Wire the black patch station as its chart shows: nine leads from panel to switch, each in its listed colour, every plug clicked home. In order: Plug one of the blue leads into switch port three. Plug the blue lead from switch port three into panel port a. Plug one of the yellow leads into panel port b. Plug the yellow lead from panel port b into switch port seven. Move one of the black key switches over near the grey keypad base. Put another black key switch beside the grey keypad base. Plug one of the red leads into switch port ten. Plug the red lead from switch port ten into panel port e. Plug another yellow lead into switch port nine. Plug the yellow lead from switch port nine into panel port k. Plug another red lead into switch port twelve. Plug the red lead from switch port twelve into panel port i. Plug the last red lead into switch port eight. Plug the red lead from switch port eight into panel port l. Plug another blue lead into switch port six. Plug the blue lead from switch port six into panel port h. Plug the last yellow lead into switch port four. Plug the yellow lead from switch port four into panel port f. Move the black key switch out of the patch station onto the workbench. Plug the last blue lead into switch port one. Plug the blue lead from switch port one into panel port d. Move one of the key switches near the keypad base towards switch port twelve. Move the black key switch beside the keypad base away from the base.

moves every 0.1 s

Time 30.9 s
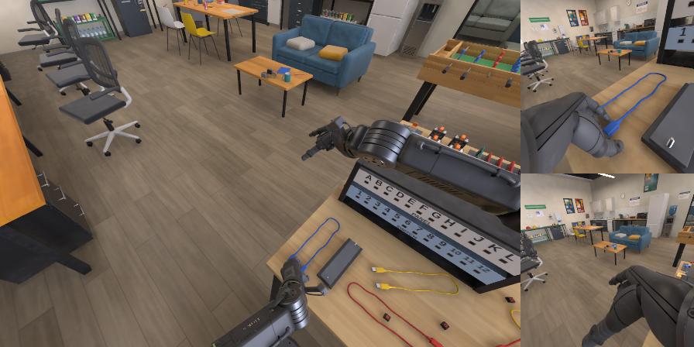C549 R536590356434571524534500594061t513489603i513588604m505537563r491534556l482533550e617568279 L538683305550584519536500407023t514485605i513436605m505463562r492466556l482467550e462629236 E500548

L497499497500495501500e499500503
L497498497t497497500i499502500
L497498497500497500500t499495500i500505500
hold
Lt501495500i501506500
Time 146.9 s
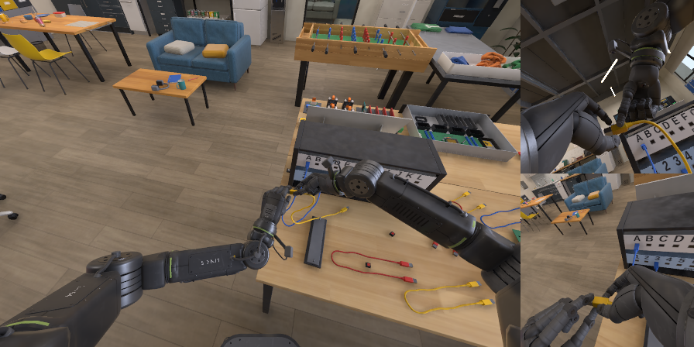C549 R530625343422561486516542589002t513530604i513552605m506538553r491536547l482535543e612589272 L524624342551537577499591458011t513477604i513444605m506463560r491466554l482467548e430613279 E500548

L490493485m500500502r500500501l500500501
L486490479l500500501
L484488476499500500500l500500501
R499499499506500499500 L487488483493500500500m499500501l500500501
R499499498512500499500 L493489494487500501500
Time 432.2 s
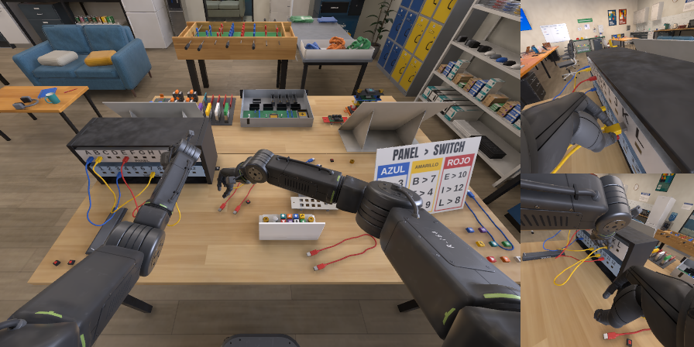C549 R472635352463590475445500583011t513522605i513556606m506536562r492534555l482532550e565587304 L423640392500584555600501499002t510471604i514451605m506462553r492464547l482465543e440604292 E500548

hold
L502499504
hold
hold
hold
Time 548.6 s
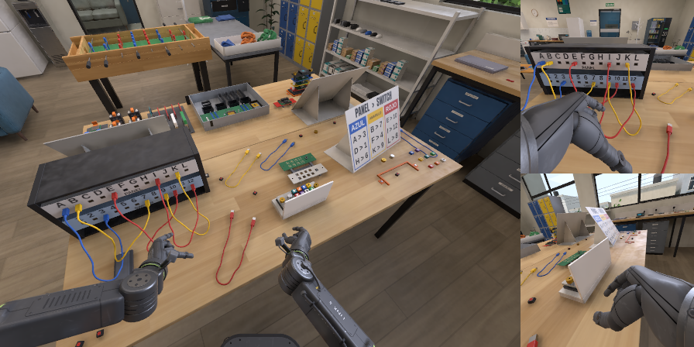C549 R529665331463567564587500550017t512519604i513560605m506536562r492534555l482533550e569628230 L443650314541577549576500435061t512511603i513411604m506463562r491467556l482467550e383586248 E500548

B491547485
B492542487
B494536488
B495529491
B496523493
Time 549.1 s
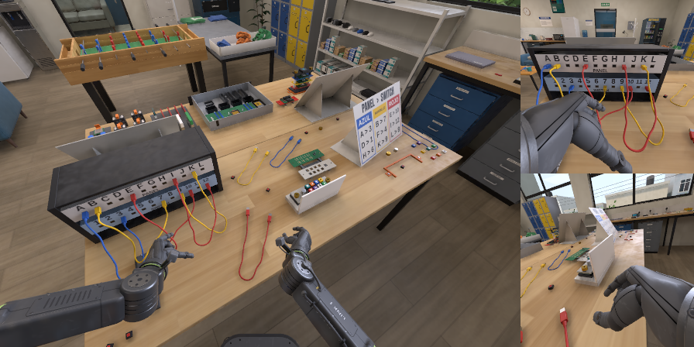C549 R529665331463567564587500550017t512519604i513560605m506536562r492534555l482533550e569628230 L444650314541576549576500435061t512511603i513411604m506463562r491467556l482467550e383586248 E500548

B497516495
B498508497
hold
hold
hold
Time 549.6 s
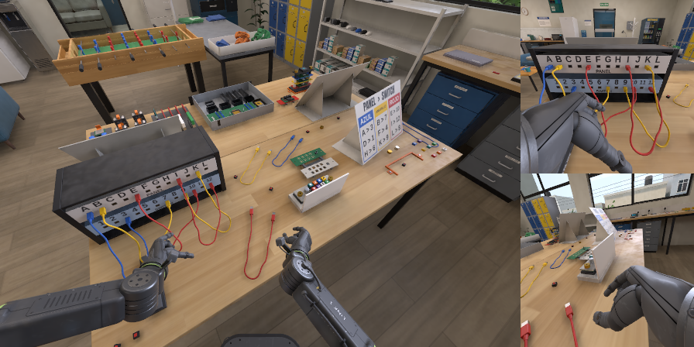C549 R529665330463567564587500550017t512519604i513560605m506536562r492534555l482533550e568628229 L444650314541577549576500435061t512511603i513411604m506463562r491467556l482467550e383586248 E500548

hold
hold
hold
hold
hold
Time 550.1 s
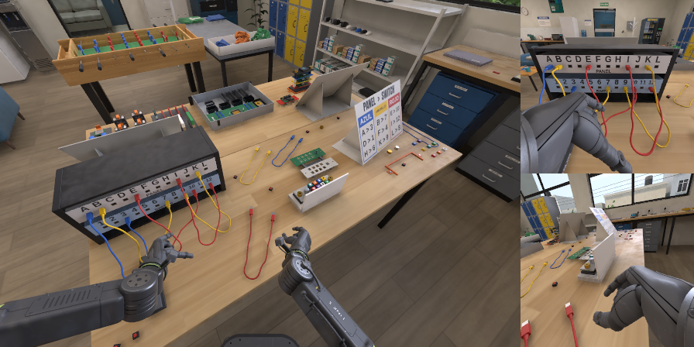C549 R529665330463567564587500550017t512519604i513560605m506536562r492534555l482533550e568628229 L443650313541577549576500435061t512511603i513411604m506463562r491467556l482467550e383586248 E500548

R498503505500502500500e498501510
R493506512500504500500e495502520
R488509519500506500500e485503527
R486511523500507500500
R485511524500507500500
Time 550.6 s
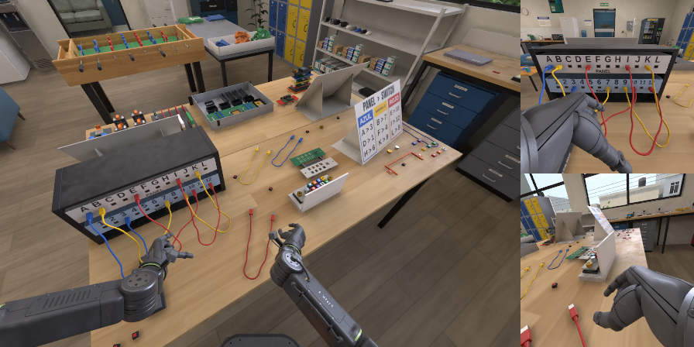C549 R525668336467567566590500544017t512519604i513560605m506536562r492534555l482533550e563629237 L443650313541577549576500435061t512511603i513411604m506463562r491467556l482467550e382586248 E500548

R486511523500507500500
R488509519500506500500
R491507515500505500500
R495504509
hold
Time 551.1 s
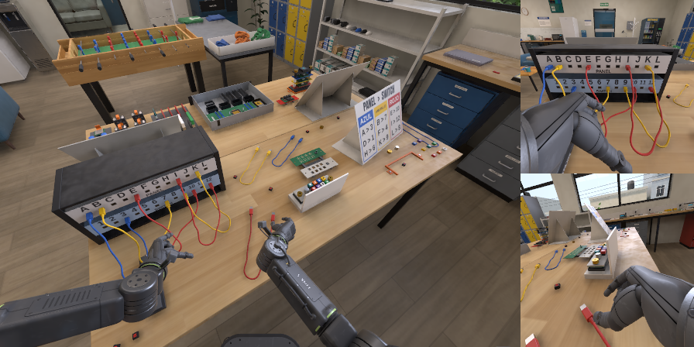C549 R520672345473567569593500537017t512519604i513560605m506536562r492534555l482533550e553629246 L443650313541577549576500435061t512511603i513411604m506463562r491467556l482467550e382586247 E500548

hold
hold
R498506507500503501500
R494513515500506501500e485494525
R491520520500508500500e482490537
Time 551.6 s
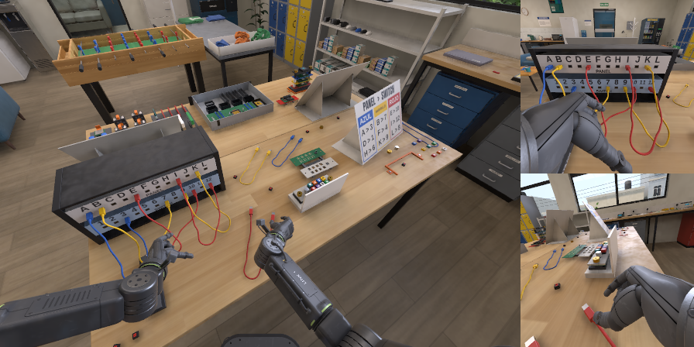C549 R519674348475567570594501534017t512519604i513560605m506536562r492534555l482533550e550628250 L443650313541577549576501435061t512511603i513411604m506463562r491467556l482467550e382586248 E500548

R491521520500507500500e483488540
R494520515500505500500e486489533
R498516508e490491522
R500509502e495495512
hold
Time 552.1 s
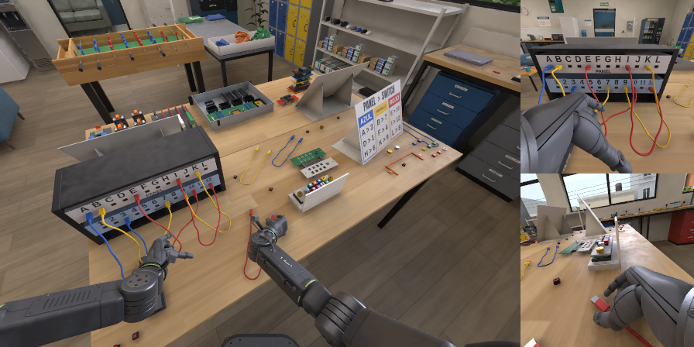C549 R517682353480567572596500527017t512519604i513560605m506536562r492534555l482533550e545624262 L443650313541577549576500435061t512511603i513411604m506463562r491467556l482467550e383586247 E500548

R501501499
Rt500503500i500498500
Rt500505500i500495500
Rt500505500
Rt500505500i500495500
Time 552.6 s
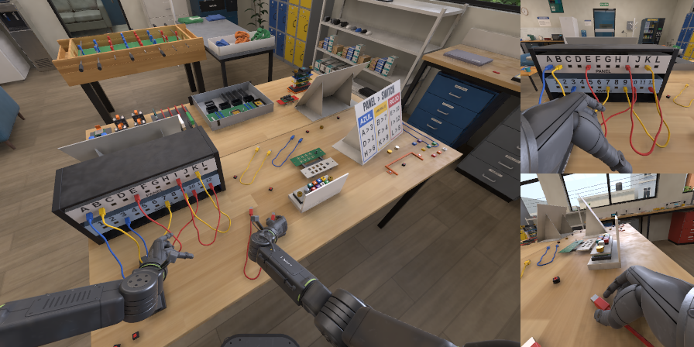C549 R517683354480567572596500527011t513523604i513557605m506536562r492534555l482533550e545624262 L443650313541577549576500435061t512511603i513411604m506463562r491467556l482467550e382586247 E500548

Rt500504500i500495500
Rt500504500i500495500
Rt500504500i500495500
Rt500502499i500497499
Rt500506498i501493498m500500499r500500499l500500499
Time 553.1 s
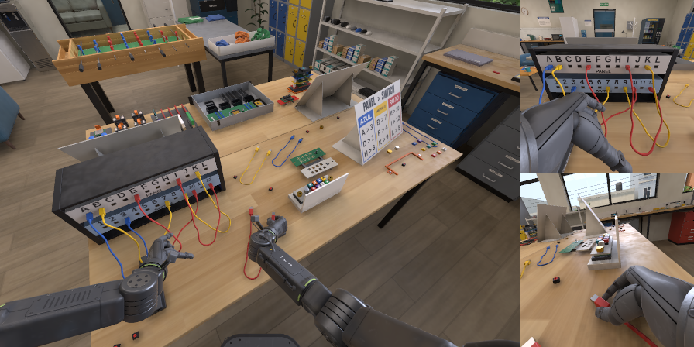C549 R517683354480567572596500527006t513526605i513552606m506536562r492534555l482533550e545624262 L443650313541577549576500435061t512511603i513411604m506463562r491467556l482467550e382586247 E500548

Rt501511496i502489496m500500497r500500497l500500498
hold
Rt502511497i502489496m500500497l501500498
Rm500500497r500500498l501500498
Rr500500498
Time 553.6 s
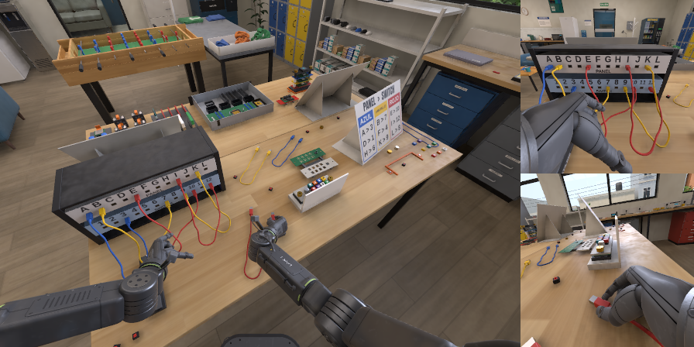C549 R517683354480567572596500527003t513528604i513551605m506536558r492534552l483533547e545624262 L443650313541577549576500435061t512511603i513411604m506463562r491467556l482467550e382586247 E500548

Rm500500497r500500498l500500498
hold
Rm500500497r500500498l500500498
hold
R501499499 L502500500t500495502i500502501
R501496499m500501499r500501498l500501499 L510503506501498500500t500490501i500508501
R501493498e506501501 L519508514501497499500t500487501i499511501
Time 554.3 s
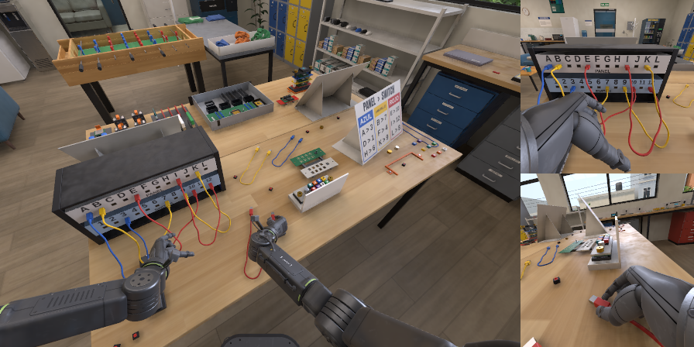C549 R517682354480567572596500527004t513528604i513551605m506537554r492534548l482534544e545624262 L445651315541576550577501436051t512503605i513417605m506463562r491467556l482467550e383587248 E500548

R502488498e510501501 L529512522502495498500t500488500i499511500
R502483498e511502499 L537515528502494498500t500489500i500512500e535545517
R502476497e509504493 L545518534503492498500t500488500i500513500e549557510
R503471495500499500500 L550522538503491498500t500487500i500513500e564564502
R513473492500494500500t502511497m500500499r500501499l500501499 L553523540504490498500t500498500i500502500e577564497
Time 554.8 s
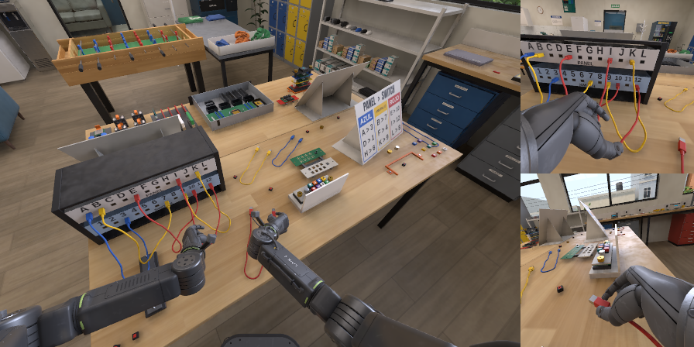C549 R517673352479567571596501528004t513528604i513551605m506537553r492534548l482534544e550625260 L462659329538573557583500445023t512485605i512436605m506463562r491467556l482467550e400608253 E500548

R524478488500487500500 L553524540504490498500t501494499i501506499m500500499r500499498l500500499e587557495
R534481484501481500500 L551523538504490498500t501500500i500504500m500500501r500499500l501500500e589545495
R538482482501478500500 L547521535504491498500t500497500e586532499
R537482483501478500500 L541518530503492499500t500498500i500501500m500500501r500500501e572518508
R532484485501481500500 L535516525503493499500t500492499i501506499m500500498r500500499l500500499
